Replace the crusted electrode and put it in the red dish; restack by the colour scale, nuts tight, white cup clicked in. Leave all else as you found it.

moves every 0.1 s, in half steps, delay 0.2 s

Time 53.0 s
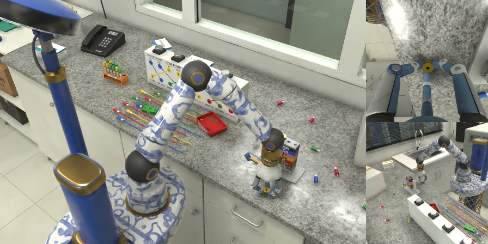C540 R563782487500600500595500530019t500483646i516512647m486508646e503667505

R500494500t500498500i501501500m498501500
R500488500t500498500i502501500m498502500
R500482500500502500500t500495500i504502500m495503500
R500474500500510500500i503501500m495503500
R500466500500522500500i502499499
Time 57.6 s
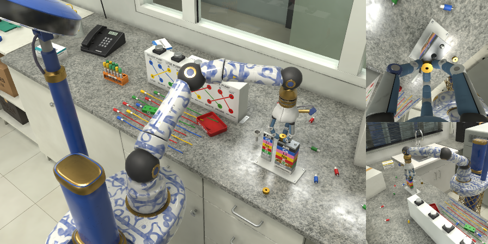C540 R580745519500600500450500414020t500482646i515511647m485508646e499683529

R500498500500398500500m512496494
R500498500500390500500i488489493e501478482
R500498500500388500500t500511496i487488492m514494493
R499498501499384501500t500512495i485487491m515493492
R499498501499384501500i485486490m516493491e502480477
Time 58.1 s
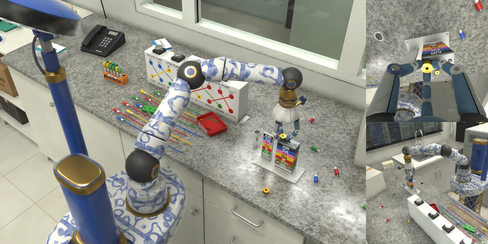C540 R580745519500600500536500407019t500482646i515510647m485508646e499678524

R500498500500386500500t500512494
R499498501500386500500
R499498501500386500500e502482477
R499496501500386500500
R499496501500386500500
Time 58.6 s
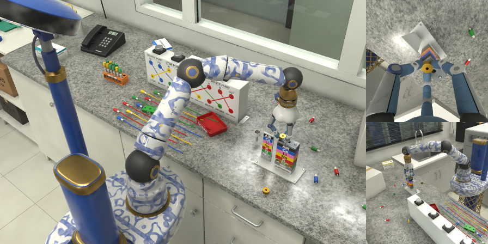C540 R580745519500600500599500486019t500483646i515510647m485509646e499673518

R499498501500386500500
R499496501500386500500e503488479
R499496501499386501500
R499498501497386500500m518493491
R497496500499386499500
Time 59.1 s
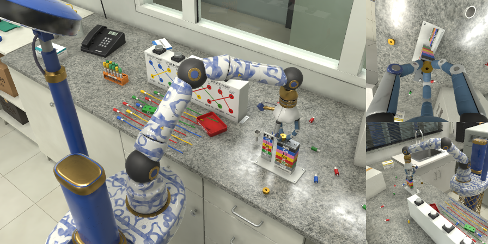C540 R580745519500600500561500579019t500482646i515510646m485508646e500669512

R497496500500386500500
R499496499500386500500
R499496499500386500500e503492481
R499496499500386500500
R499498499497386500500
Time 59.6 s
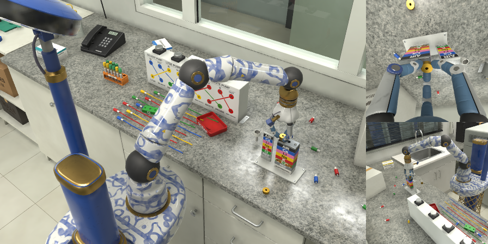C540 R580745519500600500462500592019t500482646i515509646m485508646e501666505

R499496499499386499500
R499496499500386500500
R500496500500394500500i486486491m517494491
R501496499500432500500
hold
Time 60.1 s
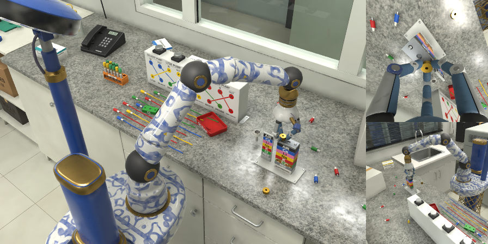C540 R580745520500600500401500514019t500482646i515509647m486508646e503664499

hold
hold
R501498499500504500500t500506498i492493496m508496496
R501498499500510500500t500501500i499500500m500499500
R501498499500516500500t500499500i501500500m499500500
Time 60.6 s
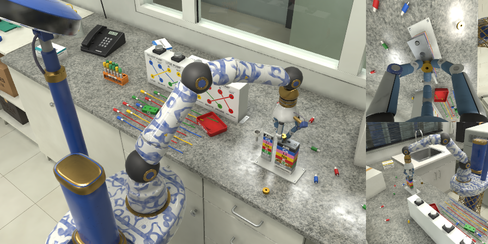C540 R580745520500600500400500503019t500482646i516509647m486509646e504664498

R500498500500528500500t500499500i501500500m499501500
R499498499500564500500t500498499i502500499m499501499e492502517
R499500499500600500500t500497499i502501499m498501499
R500500500500618500500i503502499m498501499
R500500500500622500500t500499500i503502500m497501500
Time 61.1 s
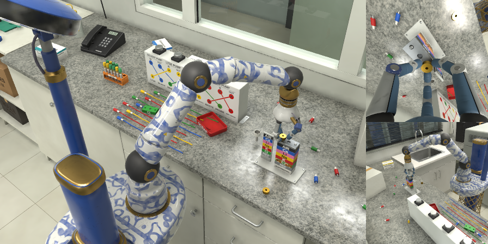C540 R580745519500600500412500548025t500479646i518510647m483511646e502665501

R500500500500620500500t500499500
R499500501500620500500i500501500e493510529
R500500500500620500500m499500500
R500500500501622499500t500500501
R500500500503620500500
